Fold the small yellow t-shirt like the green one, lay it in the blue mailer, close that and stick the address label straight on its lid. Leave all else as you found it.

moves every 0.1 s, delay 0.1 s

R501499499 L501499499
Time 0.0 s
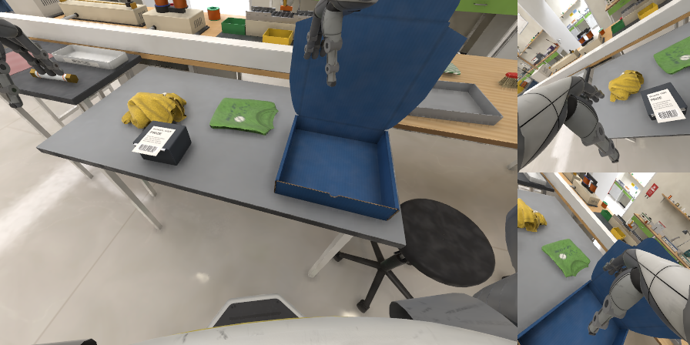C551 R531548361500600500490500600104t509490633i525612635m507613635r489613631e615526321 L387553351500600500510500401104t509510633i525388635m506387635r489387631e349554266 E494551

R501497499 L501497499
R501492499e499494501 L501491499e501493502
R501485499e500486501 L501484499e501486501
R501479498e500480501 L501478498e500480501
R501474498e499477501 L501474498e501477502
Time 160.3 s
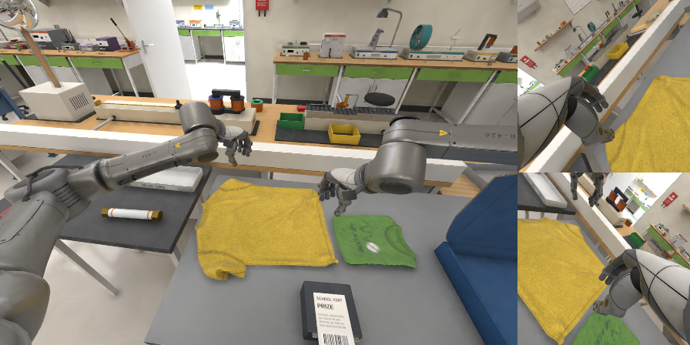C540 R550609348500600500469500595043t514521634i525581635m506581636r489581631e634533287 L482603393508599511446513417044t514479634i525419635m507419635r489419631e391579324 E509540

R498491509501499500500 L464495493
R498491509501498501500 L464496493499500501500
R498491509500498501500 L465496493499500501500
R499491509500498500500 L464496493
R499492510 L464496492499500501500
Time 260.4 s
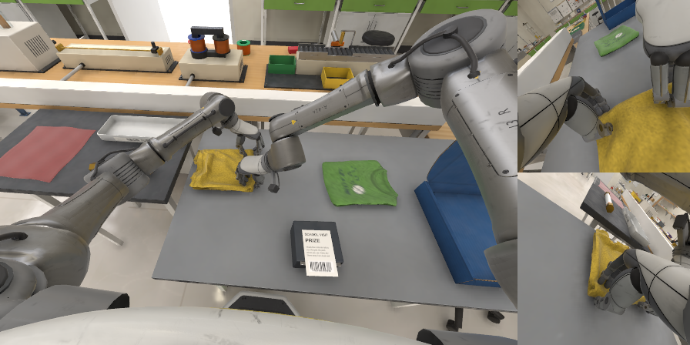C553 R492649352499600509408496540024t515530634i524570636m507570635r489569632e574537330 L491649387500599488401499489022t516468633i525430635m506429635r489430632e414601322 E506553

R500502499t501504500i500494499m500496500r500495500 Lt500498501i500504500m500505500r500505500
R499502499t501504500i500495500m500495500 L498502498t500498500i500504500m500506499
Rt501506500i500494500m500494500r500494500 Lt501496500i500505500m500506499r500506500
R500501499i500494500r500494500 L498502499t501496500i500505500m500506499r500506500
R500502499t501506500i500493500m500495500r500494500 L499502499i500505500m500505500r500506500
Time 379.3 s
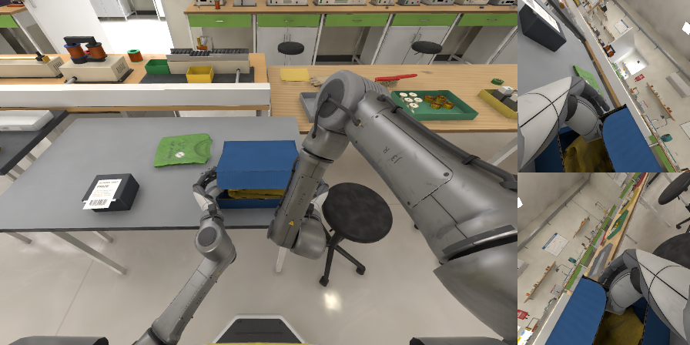C549 R535627362459502591591511540026t515530634i525572635m507572635r488572631e542551336 L467627362542501591590489459026t515470634i525428635m507428636r488428631e429647234 E500549

R500499494497500500500 L500499494498502500500
R501499490496500500500 L499499490497502500500
R501500488495500500500 L499499488497502500500
R502500487494500500500 L498499487496503500500
R503500486494500500500 L497500486496503501500
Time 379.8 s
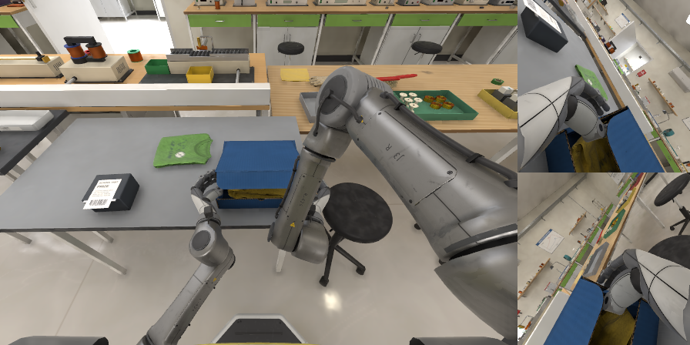C549 R536628358459508591591514539026t515530634i525572635m507572635r488572631e542549336 L467628358545505589589487456026t515470634i525428635m507428636r488428631e428647231 E500549

R505500485494500500500 L496499485496503501500
R506500485494500500500 L494499485496502500500
R508500487494500500500 L493499487496502500500e486497493
R509499489494500500500 L492499490496502501500e484496496
R509498492495500500500 L490499492496502501500e487497497
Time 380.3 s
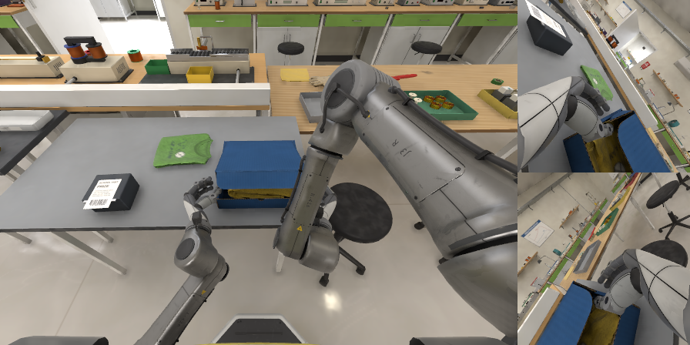C549 R539629350460519589591519537026t515530634i525572635m507572635r488572631e544547336 L463628350549513586587484453026t515470634i525428635m507428636r488428631e422646225 E500549

R511498495496500500500 L489497494497502500500e488497498
R513496496497500500500 L489496496498501500500e487497500
R514495497497500500500 L488495496498501501500
R514494497497500500500 L487494497498501501500
R513494497497500500500 L487494498498501500500
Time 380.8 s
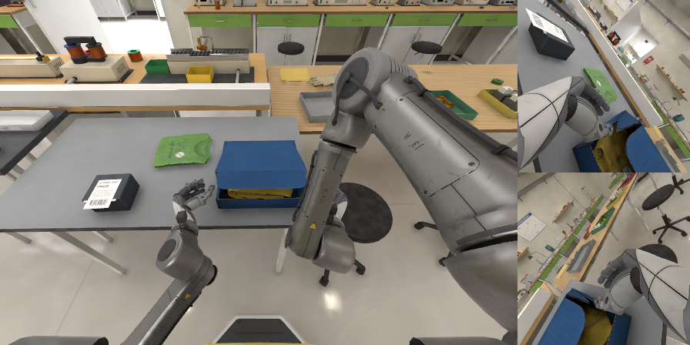C549 R545627348459525588591521536026t515530634i525572635m507572635r488572631e549543337 L457627348552518584585482451026t515470634i525428635m507428636r488428631e414644223 E500549

R510495498498500500500 L490495499498500500500
R508496499499500500500 L493496499
R505498500499500500500 L497497499
hold
R500499499
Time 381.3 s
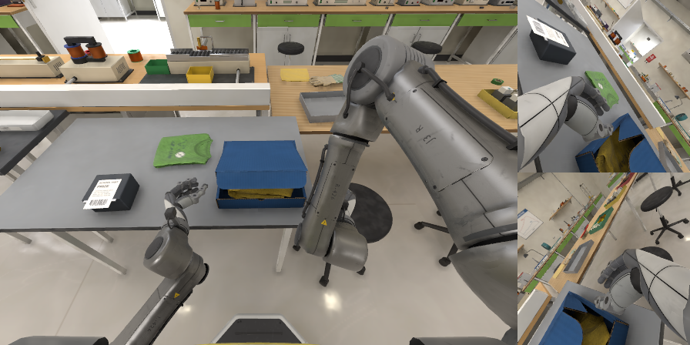C549 R550626348459528587591523535026t515530634i525572635m507572635r488572631e553538337 L453625348552520583585481451026t515470634i525428635m507428636r488428631e410642223 E500549

hold
Rt500501500i500499500m500499500r500499500 L500499499t500502500i500499500m500499500r500498500
R501498501498501500500t500501500m500500501r500497500 L499498499500501501500t499505500i500495500m500495500r500495500
R503497503495501500500t500505499i500498500m500499500 L498496500499502502500
R504495505492501501500t500501500i500499500m500499500r500499500 L498494500499502504500
R505494507490502501500i500501500 L498493500499502505500
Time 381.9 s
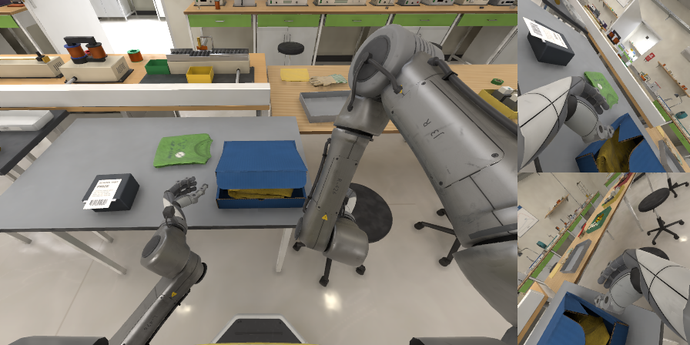C549 R550625349460533586591525533023t516532634i525571635m507571635r488569631e554535337 L452624348553521582585482450035t514475634i525424635m507424636r488423631e408642224 E500549

R505493509488502501500t500504499i499498499m500498499 L497492500499502505500e485496512
R505492510487502500500t500500501i500499500m500499500e522459489 L497490501499503506500e484495513
R505492511486502500500t500501500i500499500e532461487 L497490501499503506500e485495513
R505492512486502501500t500505499i500498500m500499500e537465485 L498491501499503506500e487494513
R504492512486502501500t500499500i500499500m500499500e536470484 L500490501499503506500e487495513
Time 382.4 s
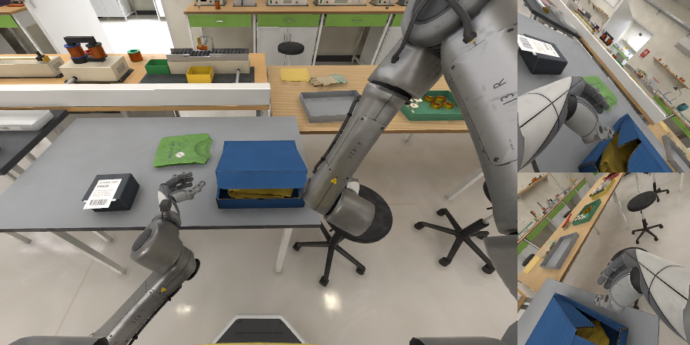C549 R553623354463551577592532522020t516533634i525570635m507569635r488570631e565515332 L451620348554529579584490446036t514475634i525423635m507423636r488423631e401639229 E500549

R504493512486502501500e533474484 L500491500499503506500e488495513
R503493513486502501500e529479484 L499491500499503506500e488495513
R502493513486502501500e526484485 L499491501499503506500e489494514
R502494514486502501500e524489487 L500491501499503506500e489494514
R502494514487502501500t500502500m500499500r500499500e522494489 L500492500499503506500e490494514
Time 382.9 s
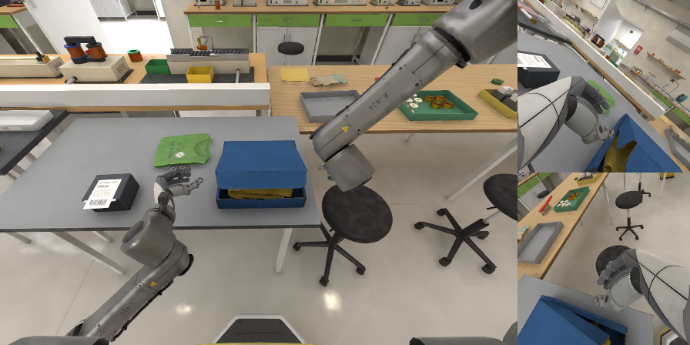C549 R554620361466569563592538508020t516533634i525569635m507569635r488570631e582502323 L450616349555537575581498441036t514475634i525423635m507423636r488423631e394636235 E500549

R502495514487501501500t501505500i500497500m500496500r500496500e521499492 L500492500499503507500e490494514
R501495515488499500500e520504495 L501492500499503507500e490493515
R500495515493494498500t501505500i500497500m500496500r500496500e518508497 L501491500499503507500
R500497514497489496500t501504500i500496500m500495500r500496500e515511499 L502491500499503507500
R500497515499487495500t501504500r500496500e513512500 L504491501499504508500
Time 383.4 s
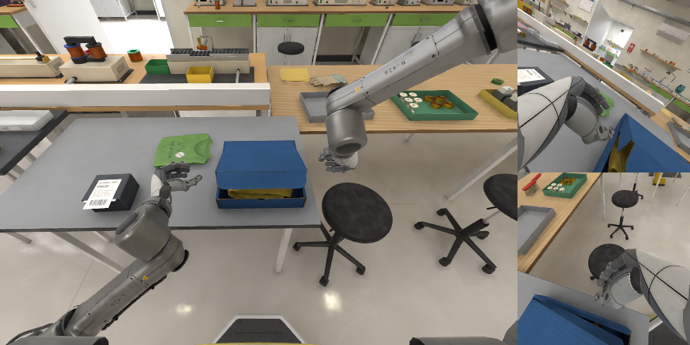C549 R554618369465581548593538504011t516538634i525566635m507564635r488565631e593502319 L450612349554545571577507437036t514475634i525423635m507423636r488423631e388633242 E500549

R499496516500487494500t501504500i500496500m500495500r500495500e511512501 L505491501498504508500
R498496517500487494500t501504500i500496500m500495500r500495500e510512501 L506491500498504507500
R497497517500487495500t501504500i500496500m500495500r500495500e508513502 L507491500498504508500
R497496517500488495500t501504500i500496500m500496500r500495500e504508502 L509490500499504508500
R497496517500488495500i500496500e497503503 L509491500499504508500
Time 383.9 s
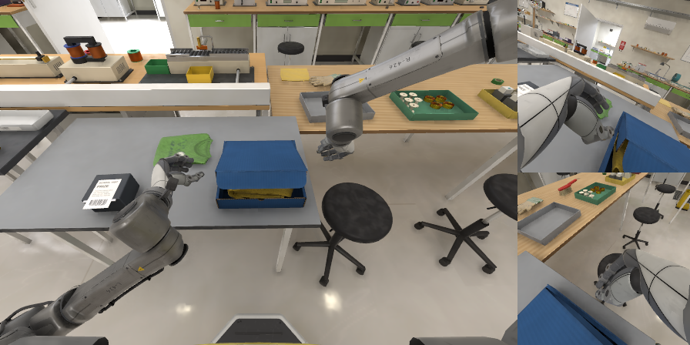C549 R553617378463585537592528527000t517544634i525560635m507556635r488558631e598508319 L453608350551555566571516431036t514475634i525423635m507423636r488423631e385629253 E500549

R495496518500487495500i500496500 L510492500498504508500
R494496518500487495500t500503499i500499499m500498499 L511491500498504508500
R494497518499488495500t501508497i499496498m500497498 L512491500499504508500
R495497518499488495500t501508498m500497499 L512492500499504508500
R494497518500487495500t500504499i499498500m500499500 L512493500498504507500e517505516
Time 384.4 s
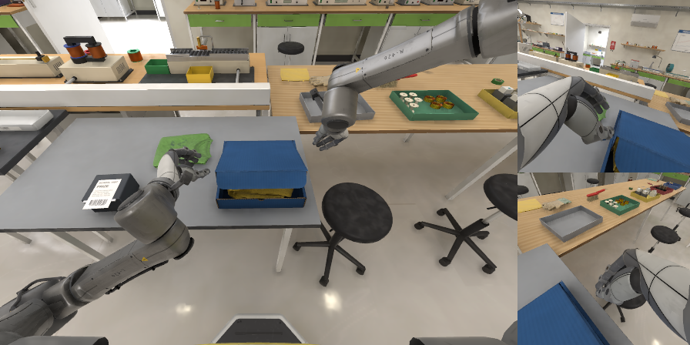C549 R550616388465590527586520548000t518546634i525557635m507555635r488555631e596509321 L459604350547564561562525426036t514475634i525423635m507423636r488423631e386626265 E500549

R493497518500487495500 L513493500498504507500e527512512
R493497518500488495500 L514494500499504508500e521507515
R493497518500488495500 L514495499499504508500
R491498517500487495500 L513496499498504508500
R491498517500487495500 L513497499498504508500
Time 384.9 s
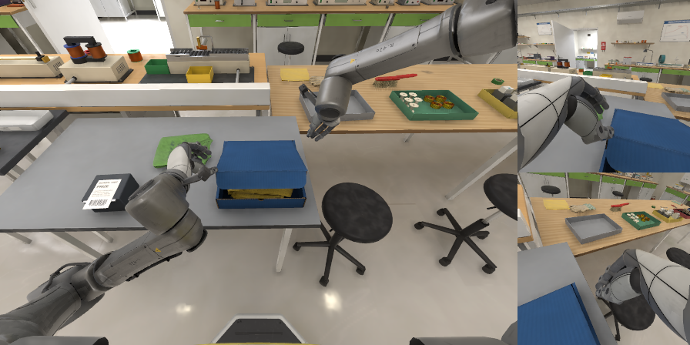C549 R546615399469593517573512567000t518546634i525558636m507555636r488555631e592511324 L466602350541573555552531421036t514475634i525423635m507423636r488423631e395629274 E500549

R490499517499488495500 L513498500498504508500
R489499518499488495500 L514498500498504509500
R485500519500487495500 L515498499498505510500
R481501519500487495500 L517498498498505510500e509491523
R478502520500488495500 L518498497498505509500e511490523
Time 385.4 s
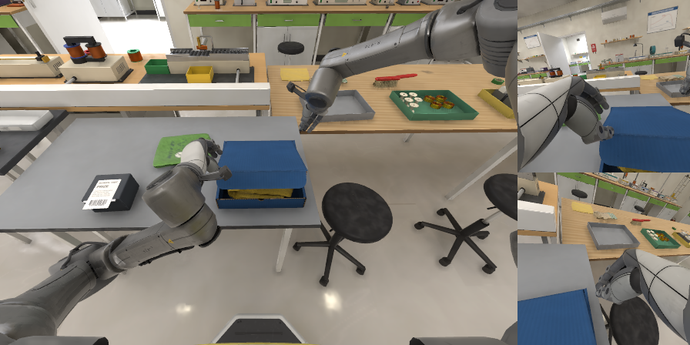C549 R540615409475597508556507583000t518546634i525558636m507555636r488555631e586516327 L473602350532581549540536416036t514475634i525423635m507423636r488423631e400625285 E500549

R475503521500488495500 L519498497498505509500
R472503520500487495500 L519499497498505510500
R472505519500487495500 L520499496498505510500
R471505518500488495500 L520499496498505510500
R470506516500488495500 L520499497498505510500
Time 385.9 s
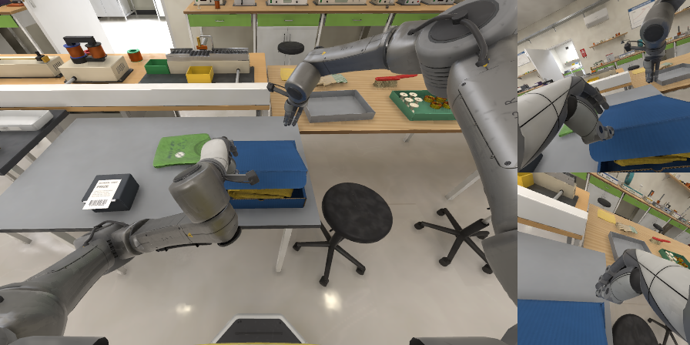C549 R526618420484599501535505594000t518546634i525558636m507555636r488555631e575527333 L483602349520587544525539411036t514475634i525423635m507423636r488423631e409621297 E500549

R471507514500488495500 L520499497498505510500e516489519
R473508513501487495500 L519499497498506509500e516489517
R474509509501487496500 L519499497498506509500e524500508
R476510506500488496500 L518500498498505509500e538518492
R479513504500491496500 L517501498499504507500e534518488
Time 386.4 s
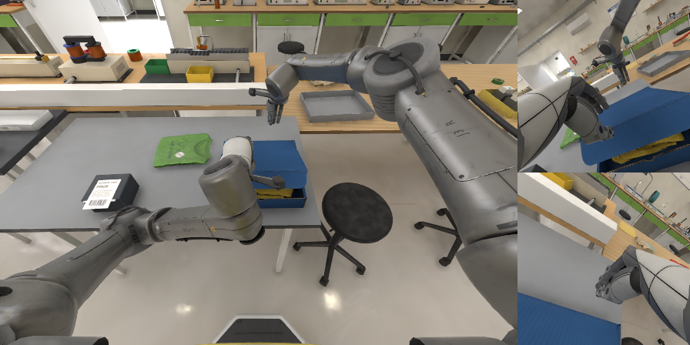C549 R511623427494600497512504599000t518546634i525558636m507555636r488555631e561540336 L494602347508591540509539408036t514475634i525423635m507423636r488423631e421618305 E500549

R482518501500494498500 L515504498499502505500e521508494
R484522500501496498500 L512506498499502504500e511502499
R486524500501496498500 L511507498500502504500e505500501
R489520499501497499500 L508506499500501503500
R493514498501498500500 L506504499
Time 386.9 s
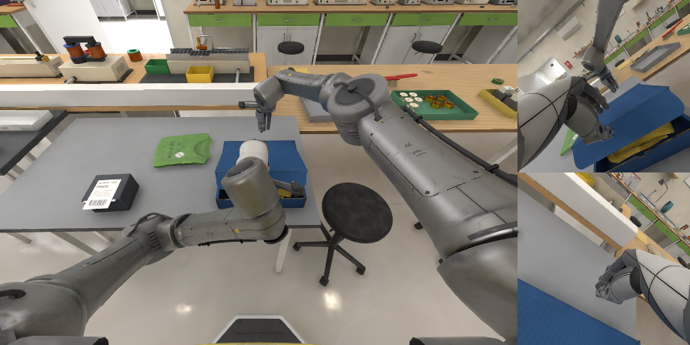C549 R502634429500600496501504600000t518546634i525558636m507555636r488555631e548554336 L500605347500593538501538407036t514475634i525423635m507423636r488423631e433622302 E500549

R497506498 L504502498500501501500
R500500498
L500499499
hold
hold
hold
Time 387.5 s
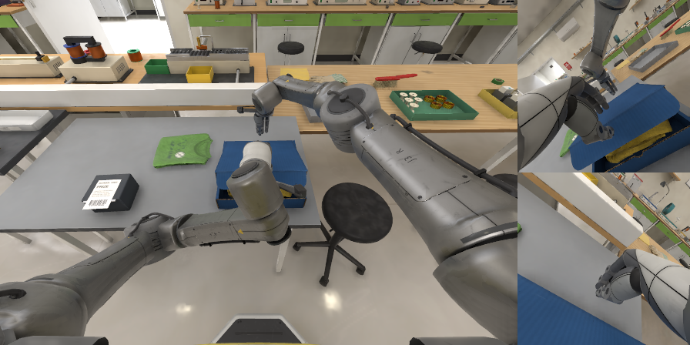C549 R501637429500600496500504600000t518546634i525558636m507555636r488555631e546558335 L502606347500593538500538407036t514475634i525423635m507423636r488423631e433622302 E500549

R500498497
R500498496
hold
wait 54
R501500497 L500500500t500497500i500503500m500503500r500503500
R501502497 L500502500t501493499i500502500m500502500
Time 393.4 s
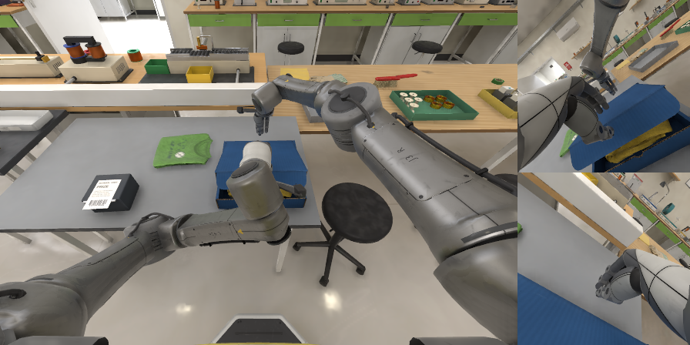C549 R501637429500600497500503600000t518546634i525558636m507555636r488555631e546557335 L501606347500593538500538407036t514475634i525423635m507423636r488423631e433622302 E500549

R500504497 L500503501t500498500i500501500r500501500
R500505496 L501504502501500500500i500501500m500501500r500501500
R500506495 L501505502502500500500t500502500
R501506494 L500506501
R501506494 L500506500501500500500
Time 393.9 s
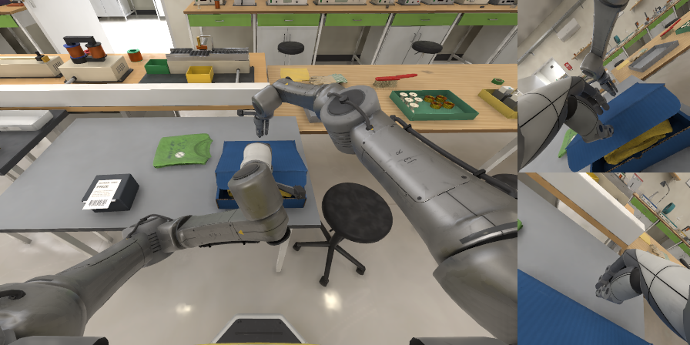C549 R501640428500600497500503600000t518546634i525558636m507555636r488555631e546559335 L502608348500592539500539408030t515472634i525426635m507426636r488426631e432623301 E500549

R501505494 L500506500502500500500
R500504494 L500506499502500500500
R501503493 L500507498503500500500
R501502492 L500507498504500499500
R501501492 L501508498504500500500
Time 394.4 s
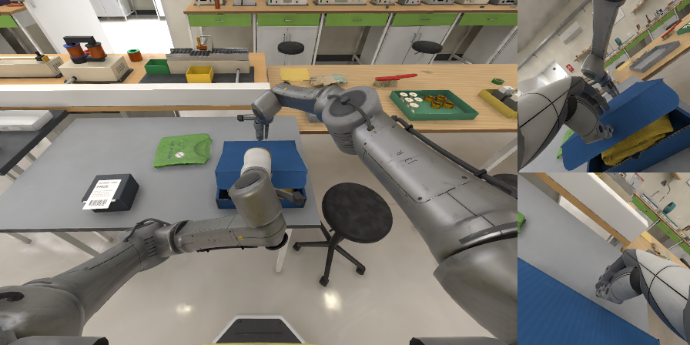C549 R501643426500600497500503600000t518546634i525558636m507555636r488555631e547559335 L502612349500591542500542409030t515472634i525426635m507426636r488426631e429625299 E500549

R500500494 L500508498505500500500
L500508499505500500500
R500499498 L500508499506500500500t500500501e490501497
L500507499506500500500e490500498
L500506500506500500500
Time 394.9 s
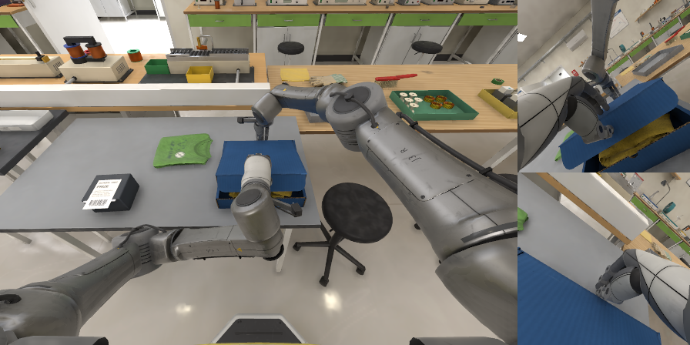C549 R501644425500600497500503600000t518546634i525558636m507555636r488555631e549557336 L502616349500586550500550414031t515473634i525426635m507426636r488426631e425626297 E500549

L500506500506500500500
L500505499506500500500
L500505499506500500500
L500505500506500500500t500498499
L500504500506500500500
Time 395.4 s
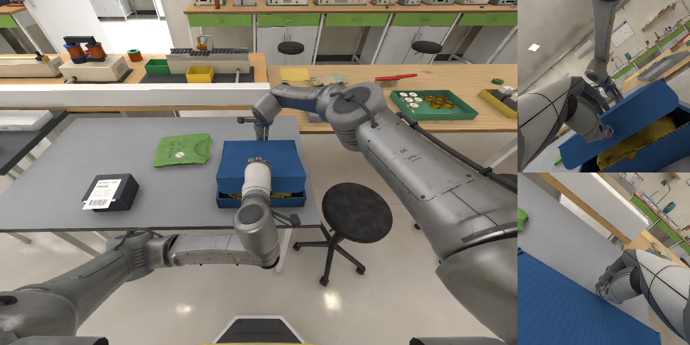C549 R501644425500600496500504600000t518546634i525558636m507555636r488555631e549558336 L502619349500581559500559419031t515474635i525426635m507426636r488426631e422627294 E500549

L500503500505500500500
L500503500505500500500t500498500
L500502500504500500500
L500501500503500500500t500498500
Rt500503499 Lt500497500
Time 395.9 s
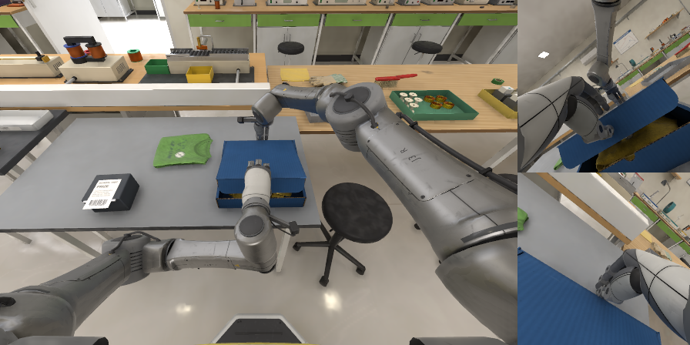C549 R501644425500600496500504600000t518547634i525558636m507555636r488555631e549558336 L502620349500575566500566425031t515473634i525426635m507426636r488426631e420628293 E500549

Rt500503499
Rt500503499
Rt500503499 L500500501t501497499
Rt500503499
Rt500503499
Rt500503499
Rt500503499
Rt500503499
Rt500503499
Rt500503499
Rt500503499
Rt500503499
Rt500503499 Lt501496500
Rt500503499
Rt500503499
Rt500503499
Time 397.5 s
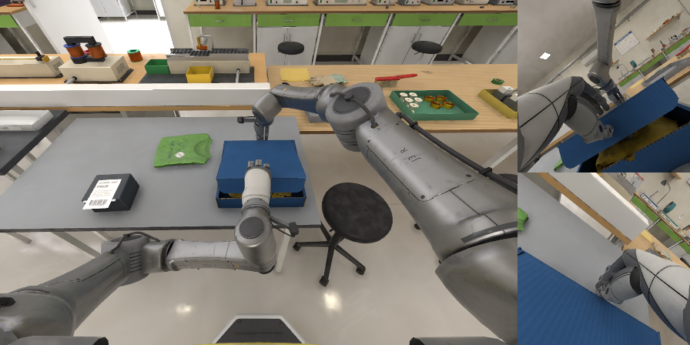C549 R501644425500600496500504600000t518547634i525558636m507555636r488555631e549558336 L502620349500574567500567426030t515472634i525426635m507426636r488426631e419628293 E500549

Rt500503499
Rt500503499
Rt500503499
Rt500503499
Rt500503499
Rt500503499
Rt500503499
Rt500503499
Ri500498499
Lt501496499
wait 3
Rt500503499i499497499 Lt501497499
Rt500503499 L500501501502500500500
Rt500503499 L500502501503500500500
Rt500503499 L500503500504500500500
L500504500505500500500
L500505501506500500500t500498500e494497501
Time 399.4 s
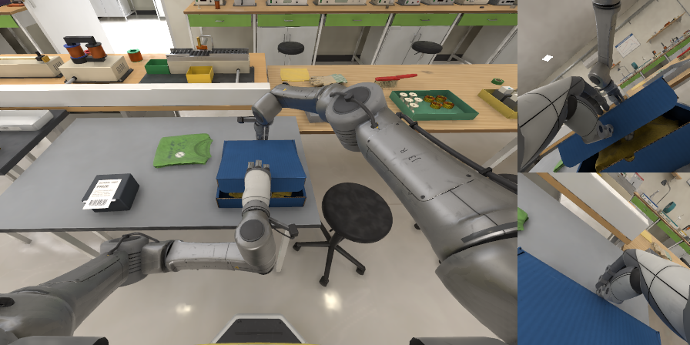C549 R501644425500600496500504600000t518547634i525558636m507555636r488555631e549558336 L502621349500572569500569428029t515471633i525426635m507426636r488426631e419628292 E500549

L500506501506500500500
L500506501506500500500t500499501
Rt500502499i500498499 L500507501507500500500
L500507501507500500500
L500507501507500500500
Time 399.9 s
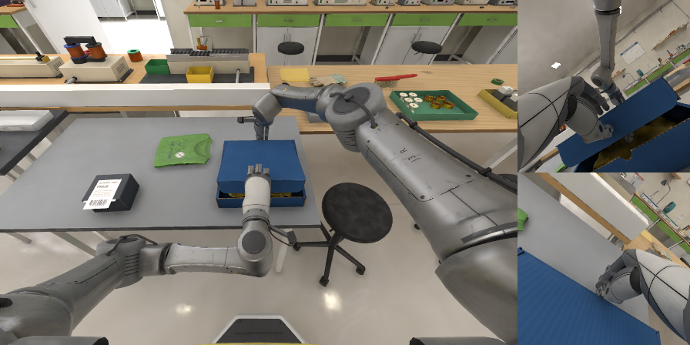C549 R501644425500600496500504600000t518548634i525558636m507555636r488555631e549558336 L502624349500564577500577436030t515472634i525426635m507426636r488426631e416628291 E500549

L500507501506500500500t500499500
L500506501505500500500
L500505502504500500500
L500504502503500500500
L500502502502500500500
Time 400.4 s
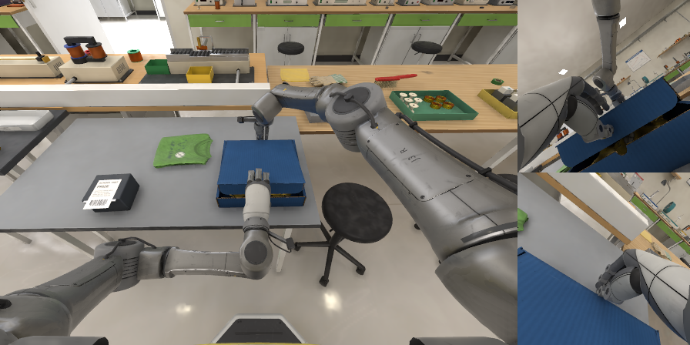C549 R501643425500600496500504600000t518548634i525559635m507556636r488555631e549558336 L502626349500556583500583444030t515472634i525426635m507426636r488426631e415629290 E500549

hold
hold
hold
L500502502501500500500
L500503502
L500504503
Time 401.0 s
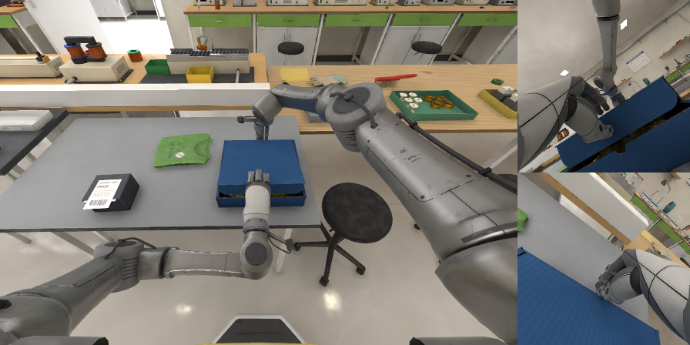C549 R501643425500600496500504600000t518548634i525559635m507556636r488555631e549558336 L502627349500555584500584445030t515472634i525426635m507426636r488426631e415629290 E500549

L500506503501500500500
L500507502
Rt501503499i499496499m499497499 L499508502e499499502
Rt502508497i499493498m499496498 L500507502501500500500e499498503
Rt502511495i498491497m499495497 L500506501
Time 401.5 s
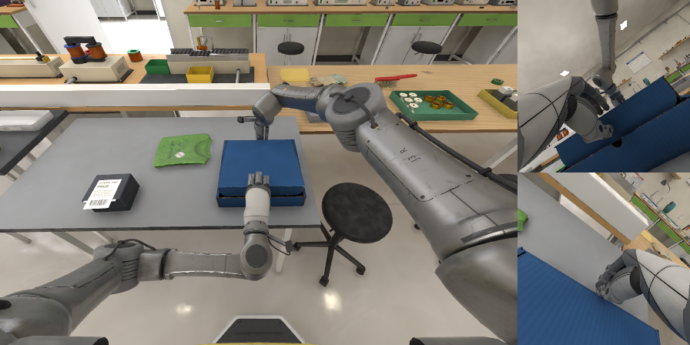C549 R501643425500600496500504600000t518548633i525559636m507556636r488555631e549558336 L502630349500554584500584446030t515472634i525426635m507426636r488426631e415629289 E500549

Rt501507497i499494498m500496498 L500505501
Rt500499500i499498499m500499500 L499504501501499500500
Lt500499499
hold
Rt500501499i499496499m500498499
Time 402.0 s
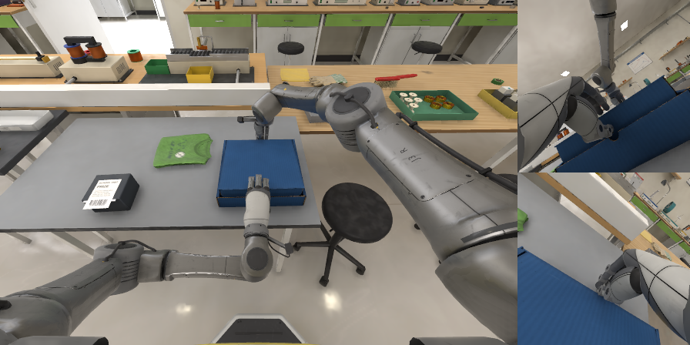C549 R501643425500600496500504600000t518550633i526560636m506555636r488555631e549558336 L502632349500553584500584447029t515472634i525426635m507426636r488426631e415629289 E500549

Rt500499500i500497499
Rm500499499 Lt500501501i500499500m500499500r500499500
L500499501499500500500
Rt500501499i499496499m500498499 L500499501498500500500
Rt501506497i498494498m500496498 L499500501496500500500
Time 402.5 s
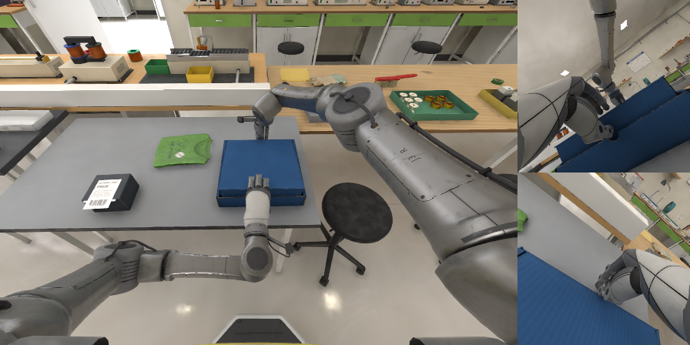C549 R501643425500600496500504600000t519550633i526560636m506555635r488555631e549558336 L502632349500555584500584445032t515473634i525425635m507425636r488425631e415629288 E500549

Rt502508496i498492497 L499499500494500500500
Rt500500499i499496499m500498499 L500499499493500500500
Rt499497501i500498500m500499500 L500499499492500500500
L500498498492500501500
L500498498492500501500
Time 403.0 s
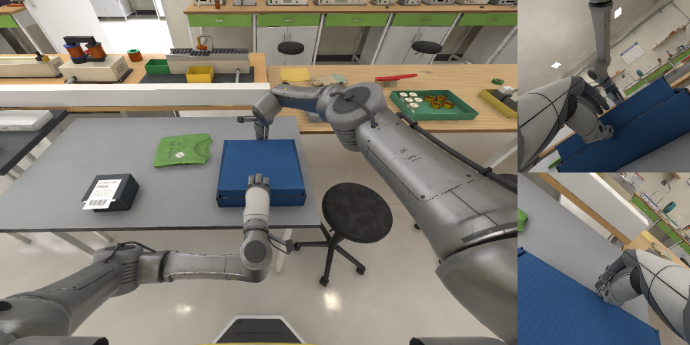C549 R501643425500600496500504600000t518549632i526559636m506554635r488555631e549558336 L502633348500565576500576435032t515473634i525425635m507425636r488425631e415630287 E500549

Rt500499500i499498499 L500499497492499500500e503499503
L501499497492499499500t500501500i500499500m500499500r500499500
L501499497492500500500
L500500497491500500500
L500502497491500500500
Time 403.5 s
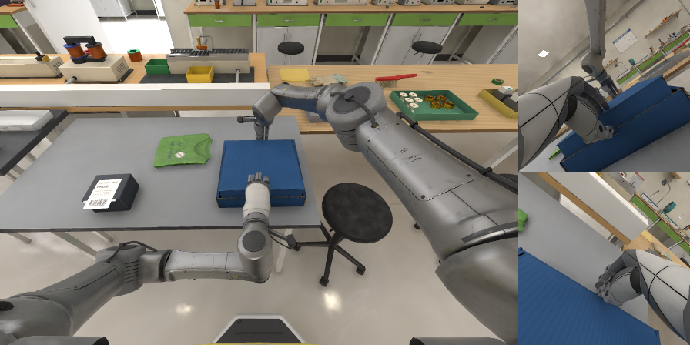C549 R501643425500600496500504600000t518548632i526559636m506554635r488555631e549557336 L502633347500576565500565424034t515474634i525424635m507423636r488424631e417630288 E500549

L500503497492500500500m500502499
L500504498492500500500m500503499
L500505498491500500500i500501500
L501505497492500500500m500504499
L501506497492500501500
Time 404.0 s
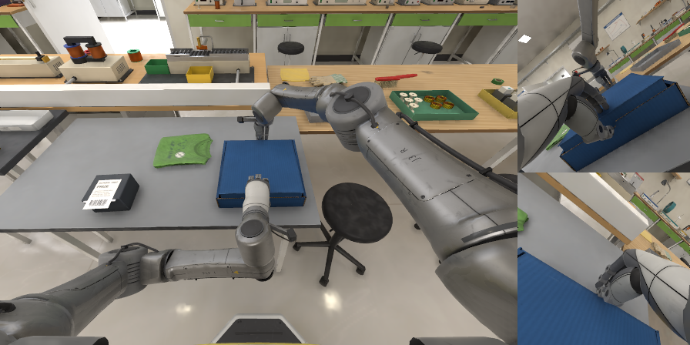C549 R501643425500600496500504600000t518548632i526559636m506554635r488555631e549557336 L502636345500586551500551414035t515474634i525424635m507422636r488424631e418631287 E500549

L500506498493500500500m500504499e502499502
L500506499494500500500m500504499
L500506499495500500500
Ri499498499 L500505499497500500500
Lm499503500
